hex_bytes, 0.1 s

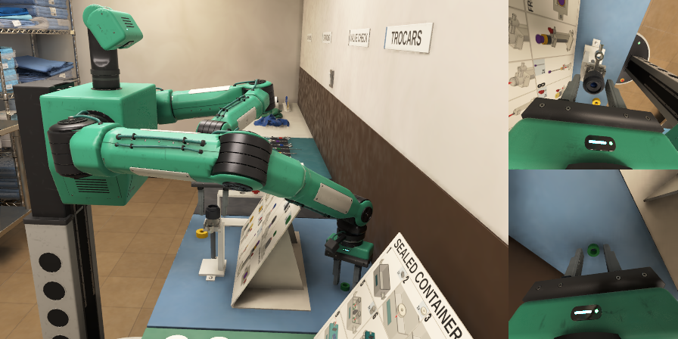R 254 603 923, 0 100 0, -85 0 52, 39. L -99 444 1007, -2 100 0, -100 -2 -1, 50. Base. Camera 623, 1 31 95, 100 -2 0

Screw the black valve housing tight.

800800800800800800A4E7FC7FC8028097F77478C5800800800
